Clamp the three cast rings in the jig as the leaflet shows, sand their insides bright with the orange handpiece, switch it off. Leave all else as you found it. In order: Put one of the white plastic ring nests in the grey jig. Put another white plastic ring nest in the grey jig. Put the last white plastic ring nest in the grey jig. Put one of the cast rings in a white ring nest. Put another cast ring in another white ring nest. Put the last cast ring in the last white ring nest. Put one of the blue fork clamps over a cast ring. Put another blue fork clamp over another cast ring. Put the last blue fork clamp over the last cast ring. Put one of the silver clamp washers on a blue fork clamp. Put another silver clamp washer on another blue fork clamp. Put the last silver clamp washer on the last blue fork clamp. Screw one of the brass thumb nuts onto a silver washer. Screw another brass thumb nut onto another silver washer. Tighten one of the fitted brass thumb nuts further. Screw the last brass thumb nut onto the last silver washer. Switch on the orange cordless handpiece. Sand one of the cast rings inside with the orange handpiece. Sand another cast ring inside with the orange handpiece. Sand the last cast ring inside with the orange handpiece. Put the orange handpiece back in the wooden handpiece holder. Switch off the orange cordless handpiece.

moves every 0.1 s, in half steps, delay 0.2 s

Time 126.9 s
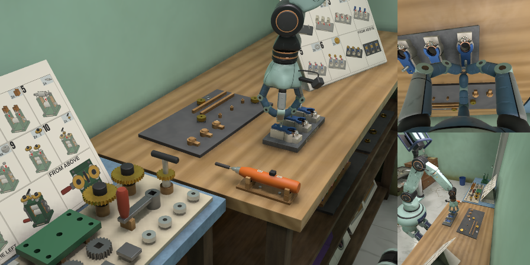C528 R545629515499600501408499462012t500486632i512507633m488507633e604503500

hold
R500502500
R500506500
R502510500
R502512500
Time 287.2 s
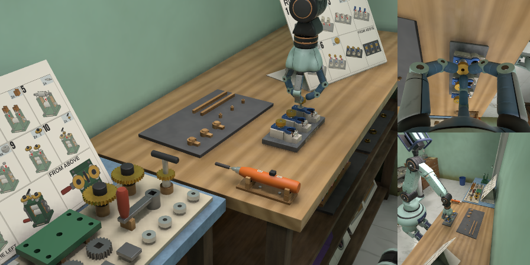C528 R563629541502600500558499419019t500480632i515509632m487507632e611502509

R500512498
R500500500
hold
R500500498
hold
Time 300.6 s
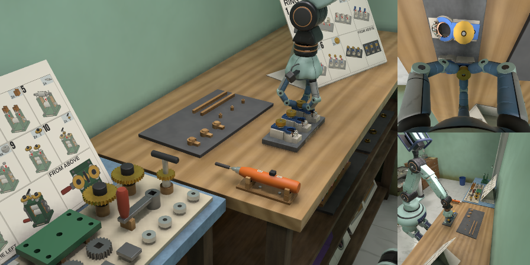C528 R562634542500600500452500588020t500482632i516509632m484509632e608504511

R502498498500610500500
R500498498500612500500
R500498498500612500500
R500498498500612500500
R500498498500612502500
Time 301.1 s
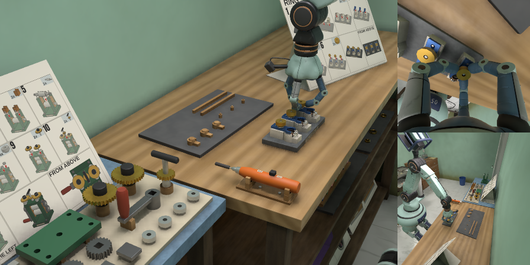C528 R562634542500600500560500580020t500482632i516509632m484509632e608504511

R500498498500612502500t500505497i492496495m506494496
R500498498500610500500t500502499i497499499m502498499
R500498500498604500500t500499500i501500500m499501500
R500498500500566500500t500497500i502502500m497502500
hold
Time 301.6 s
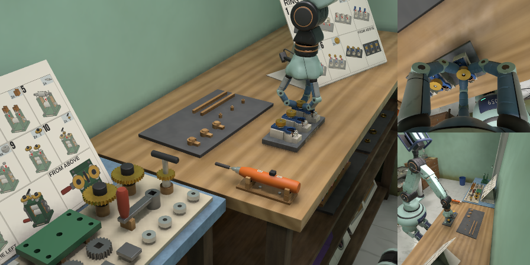C528 R563634542500600500599500489021t500481632i516509632m484509632e609504511

R500500498500504500500
Ri501501500
R500500500
R500500500500492500500
R500500500500452500500
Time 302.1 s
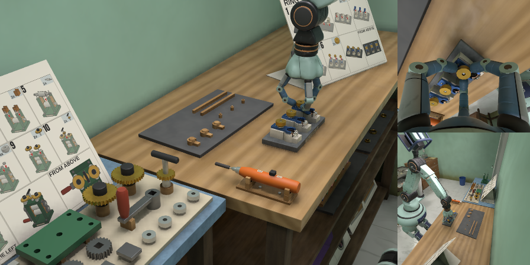C528 R563634542500600500592500460027t500478632i518510633m482511632e609504511

R500500500500412500500
R500500502502394500500
R500500502502388500500
R500500500500388500500
R500500500500390500500
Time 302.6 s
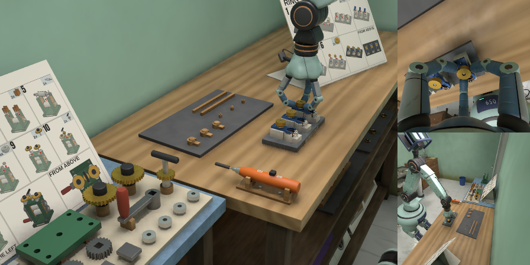C528 R563634542500600500600500503027t500478632i519511633m481511632e609504511

R500500500500388500500
R500500500502388500500
R500500500502390500500
R500500500500390500500
R500500500500388498500
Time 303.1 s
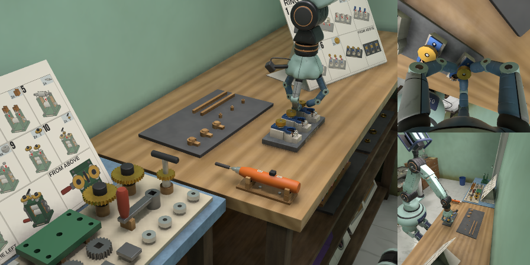C528 R563634542500600500537500593027t500478632i519511633m481511632e609504511

R500500500502390500500
R500500500500388500500
R500500500500390500500
R500500500502390500500
R500500500502390500500
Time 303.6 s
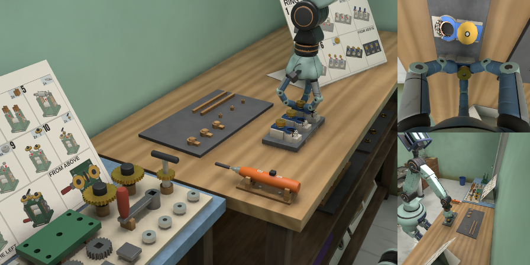C528 R563634542499600500448500585027t500478632i519511633m481511632e609504511

R500500500500390498500
R500500500500388498500
R500500500502390500500
R500500500502388500500
R500500500502388500500
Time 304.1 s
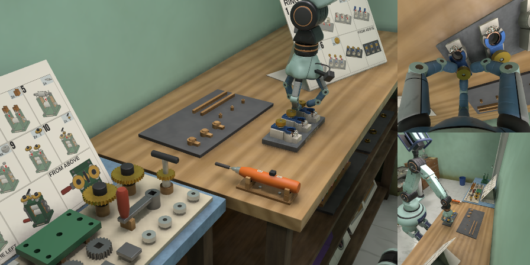C528 R563634542500600499400500498027t500478632i519511633m481511632e609504511

R500500500500388500500
R500500500500390500500
R500500500502390500500
R500500500502390500500
R500500500502388500500t500505500i496497500m504498500
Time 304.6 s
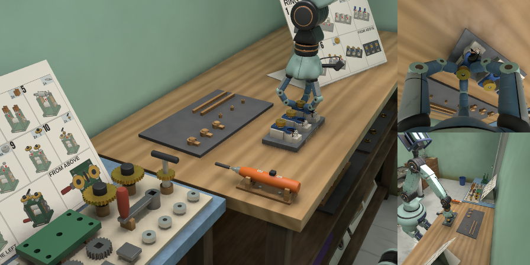C528 R563634542499600499461499408027t500478632i519511633m481511632e609504511

R500500500502388500500
R500500500500396498500t500502500i496497500
R500500500500436498500t500501499i498499498m501499499
R500500500500478500500t500504497i494497495m506497496
Rt500507496i490495493m510495494
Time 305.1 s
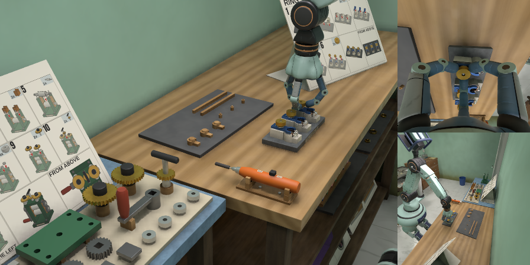C528 R563634542500600500558500419022t500481633i516509633m483510633e609504511

Rt500508495i490494493m510494493
R500500498500506500500
R500500498500542500500t500507496
R500498500500584500500m509495494
R500498500500606500500
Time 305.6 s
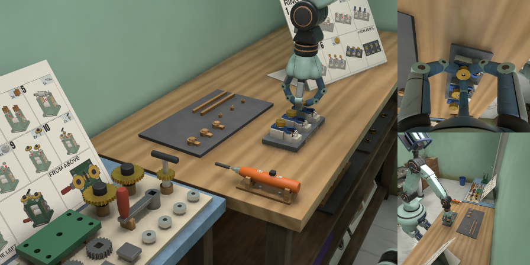C528 R563634542500600500565500424020t500482632i515509632m484509631e609504511

R500498500500610500500
R500498500500610500500
R500498500498610500500
R500498500498612502500
R500498500500612502500
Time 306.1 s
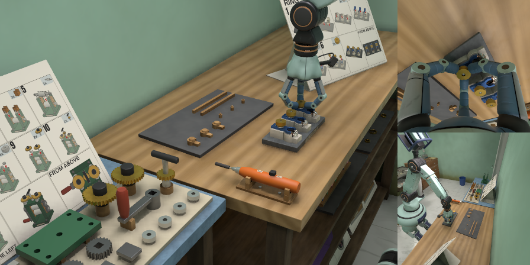C528 R562634542500600500478500402020t500482632i516508632m485510631e608504511

R500498500500612500500i490496494m508493495
R500498500498612500500
R500498500498610500500
R502498500500612500500
R502498500500612500500
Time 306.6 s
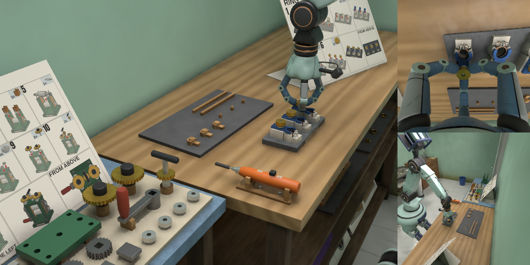C528 R562634542500600500405500469020t500482632i516508632m484509632e609504511

R500498500498610502500
R500498500498612502500
R502498500500610500500
R500498498500612500500
R500498498498610500500
